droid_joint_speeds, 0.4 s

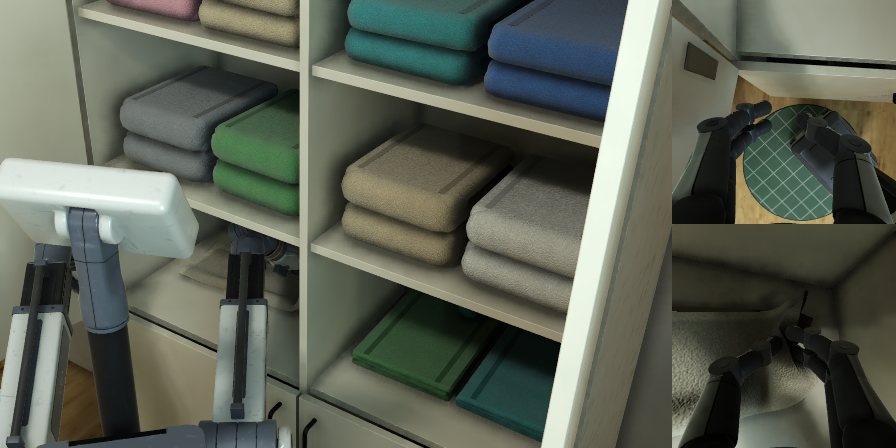R joints 10 102 111 -37 -78 118, 626 -414 923, 26 -64 -72, -67 -66 34, 3, tips 0 -10 144, 12 10 145, -12 11 146. L joints -7 112 79 13 -94 55, 576 52 947, 26 -26 -93, -71 -71 0, 26, tips 0 22 145, 12 -21 147, -12 -21 147. Torso joints 472. Camera -979 -84 2026, 84 -20 -51, -21 -98 2

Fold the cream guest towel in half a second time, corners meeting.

[-0.33, 0.00, 0.115, -0.27, -0.20, 0.17, 1.00, 0.000, 0.000, 0.000, 0.000, 0.000, 0.000, 0.000, 0.000, 0.000, 0.00, 0.00, 0.000, 0.00, 0.00, 0.00, 0.79, 0.000, 0.000, 0.000, 0.000, 0.000, 0.000, 0.000, 0.000, 0.000, 0.000]
